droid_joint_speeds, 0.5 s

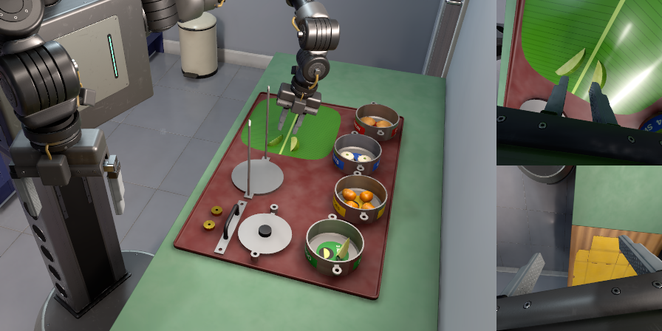R joints 147 30 -125 117 -66 41 -140, 440 -241 362, 0 0 -100, 76 65 0, 110. L joints 101 74 -119 116 -77 9 74, 337 461 64, -20 -13 -97, 81 53 -24, 32. Torso joints 738. Base. Camera 950 -485 867, -48 60 -64, 78 63 1

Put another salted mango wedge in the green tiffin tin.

[0.00, 0.00, 0.00, 0.01, 0.00, -0.01, 0.01, 0.00, -0.09, -0.06, -0.11, -0.09, 0.16, -0.04, -0.06, 0.71, 0.003, 0.000, 0.000, 0.000]
